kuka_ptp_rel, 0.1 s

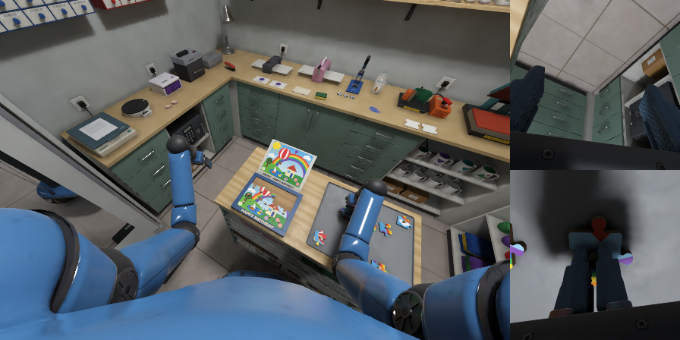R joints 27 14 88 0 -103 -17, 473 -417 36, 0 0 -100, 17 99 0, 10. L joints 14 20 102 5 -102 -14, 590 324 168, 35 -1 -94, 3 100 0, 94. Torso joints 765. Base. Camera 104 7 822, 59 6 -81, 9 -100 0

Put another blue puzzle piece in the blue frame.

R: PTP_REL {A1 -0.64, A2 -0.01, A3 1.84, A4 -0.01, A5 -1.84, A6 1.13}
R: GRIP(0.3)
